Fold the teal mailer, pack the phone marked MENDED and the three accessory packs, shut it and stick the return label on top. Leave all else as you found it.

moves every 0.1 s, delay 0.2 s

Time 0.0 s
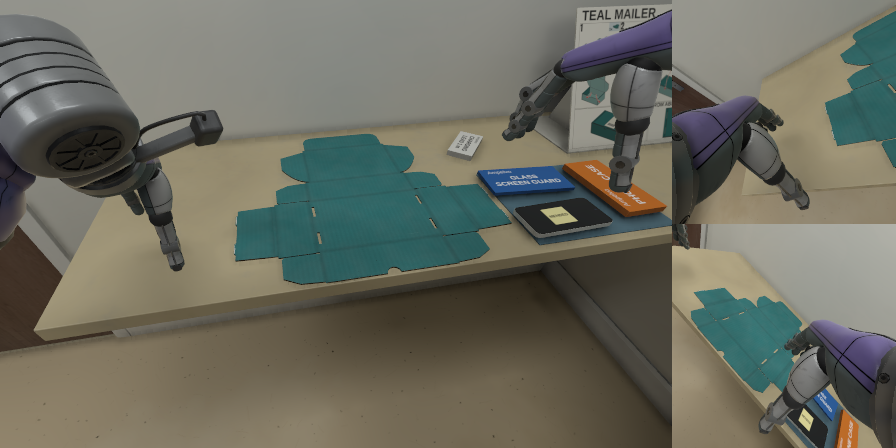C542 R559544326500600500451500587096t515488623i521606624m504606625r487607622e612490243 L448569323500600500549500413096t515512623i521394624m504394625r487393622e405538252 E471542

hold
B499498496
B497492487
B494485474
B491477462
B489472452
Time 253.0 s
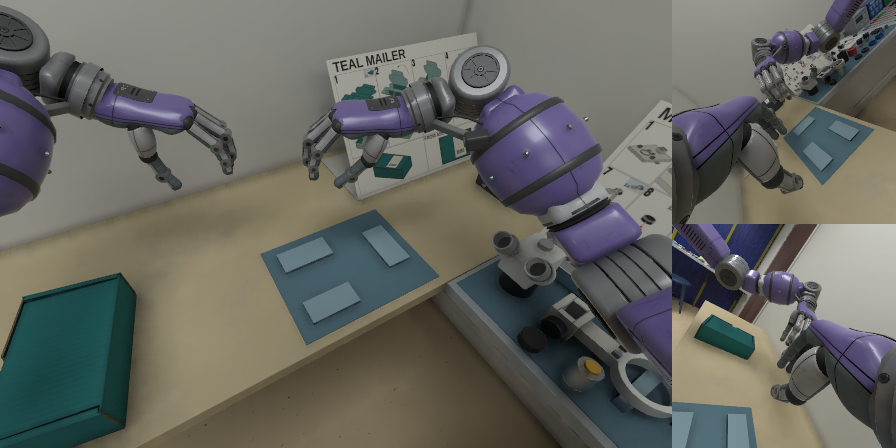C544 R489571346451587493414450488026t515526624i521567626m504568626r487568621e572571301 L443571343524597506406525476065t515493624i521413625m504413625r487413622e415556270 E482544

E400484
E437490
hold
hold
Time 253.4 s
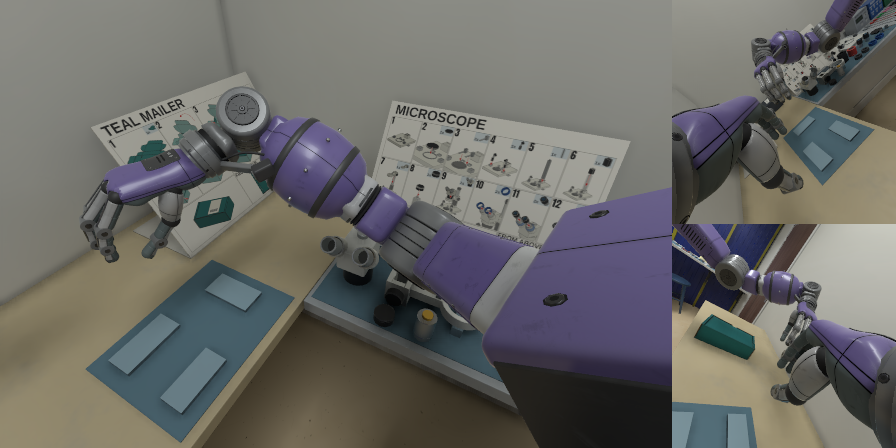C538 R426573319463587467435450442026t515526624i521567626m504568626r487568621e520573328 L389573291517597519436525428065t515493624i521413625m504413625r487413622e406558215 E448538

hold
hold
hold
hold
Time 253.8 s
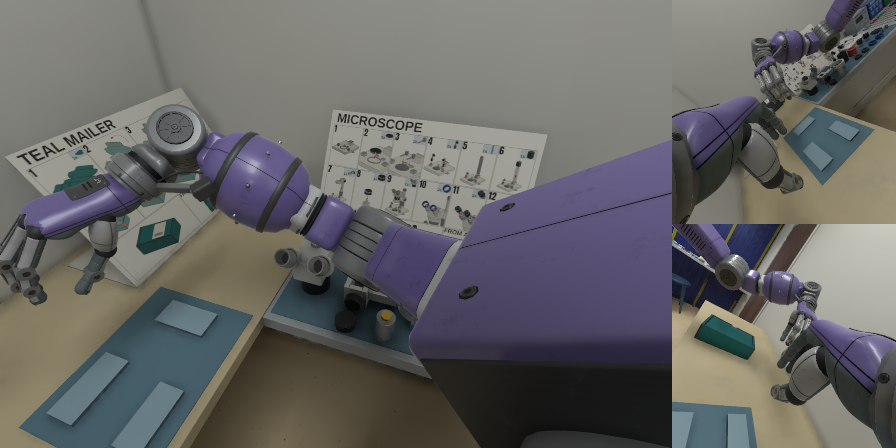C538 R420574314465587464440450438026t515526624i521567626m504568626r487568621e513573329 L385573283515597520441525423065t515493624i521413625m504413625r487413622e408559208 E444538

R508500515502507500500t500499500i500501500r500501500
R517500531504514500500t500498500i500502500m500501500r500502500
R522500541505518501500
R522500540505518501500i500502500m500502500r500502500
R521500540505518500500
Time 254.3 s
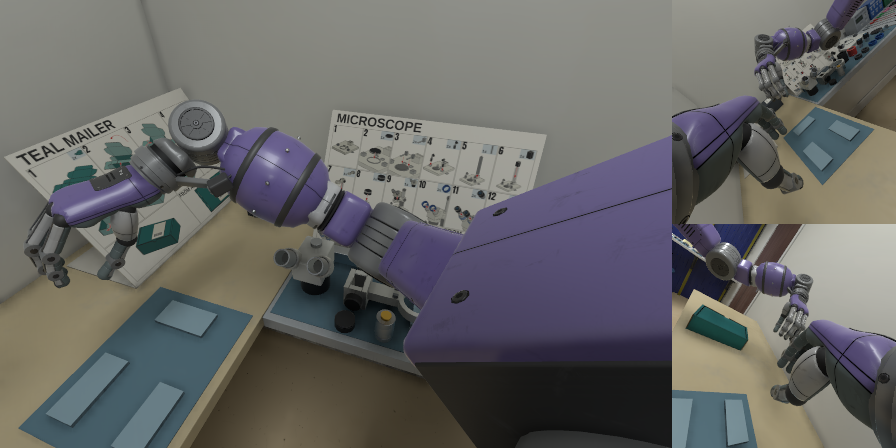C538 R424574322461588472432452444028t515525624i521568626m504568626r487569621e518573331 L385573283515597520441525423065t515493624i521413625m504413625r487413622e408559208 E444538

R521500540505518500500t500498500i500502500m500502500
R522500541505518500500r500501500
R521500540506518500500m500502500r500502500
R521500539506518500500
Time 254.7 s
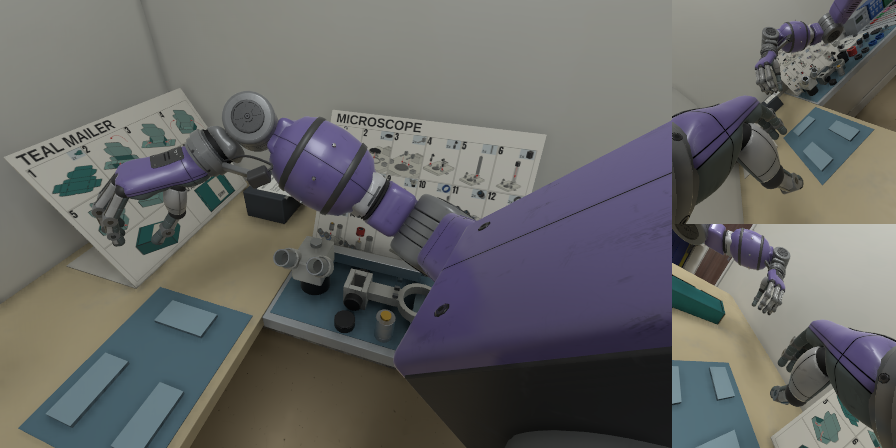C538 R433574339456589489420455460032t514524624i521570626m504570626r487571622e533572333 L385573283515597520441525423065t515493624i521413625m504413625r487413622e408559208 E444538

R521501540505518501500t501498500i500501500
R521501540505518501500m500501500
R520501540505518500500i500502500m500501500r500501500e524488500
R520500540506519500500t500499500m500501500
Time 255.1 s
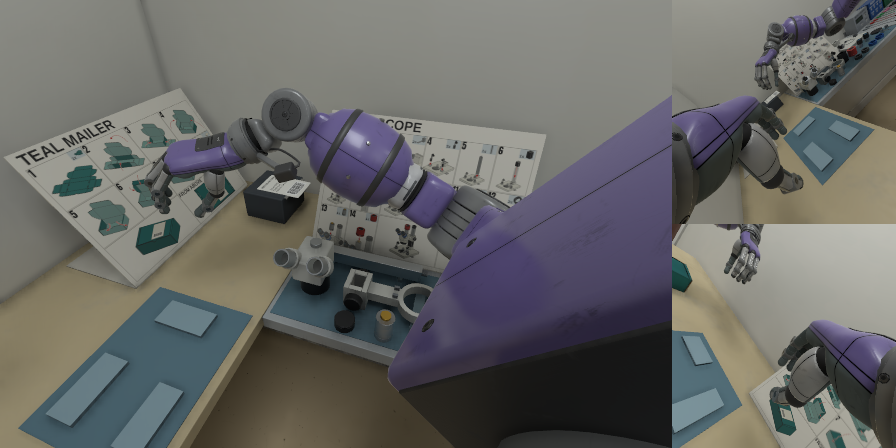C538 R441574357455589507412457479035t515522624i521571626m504572626r487572622e545569334 L385573283515597520441525423065t515493624i521413625m504413625r487413622e408559208 E444538

R520500539506518500500t500498500i500502500m500502500r500502500
R520502541506518500500
R520504542505519500500t500498500i500502500m500502500r500502500
R521508543505519500500
